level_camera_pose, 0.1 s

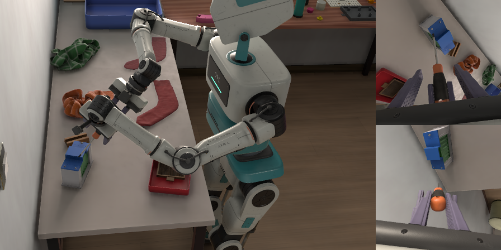R -212 1103 1295, -58 77 -27, 78 42 -47, 31. L -233 1122 1276, -15 84 52, -77 -43 47, 76. Base. Camera 1403, 5 64 77, 100 -7 0
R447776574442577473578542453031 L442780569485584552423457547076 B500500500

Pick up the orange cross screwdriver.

R447776574442577473577542453021 L442776567485584552423457547076
